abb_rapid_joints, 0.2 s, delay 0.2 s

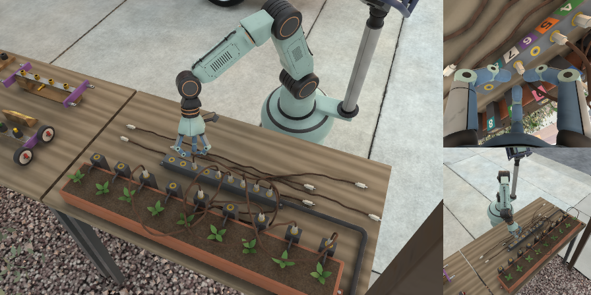R joints 36 9 100 31 55 -75, 453 -217 943, 32 15 -93, 85 39 35, 23, tips 0 -19 132, 17 10 133, -17 10 133. Torso joints 123. Base. Camera 1102 230 1908, -57 -30 -77, -42 90 -3
MoveAbsJ [35.7,9.0,99.5,30.9,54.6,-75.5], vmax, fine, tool0;
g_MoveTo 22.7;
Set_thumb [0.0,-19.2,132.5];
Set_index [17.0,9.5,132.5];
Set_middle [-16.9,9.6,132.7];
Set_torso [122.9];
Set_base [0.0,0.0,0.0];

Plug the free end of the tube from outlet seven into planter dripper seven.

MoveAbsJ [28.1,-2.3,108.1,17.6,53.8,-45.9], vmax, fine, tool0;
g_MoveTo 23.0;
Set_thumb [0.0,-19.5,133.3];
Set_index [16.8,9.3,132.3];
Set_middle [-16.8,9.5,132.7];
Set_base [-0.1,-0.1,0.0];
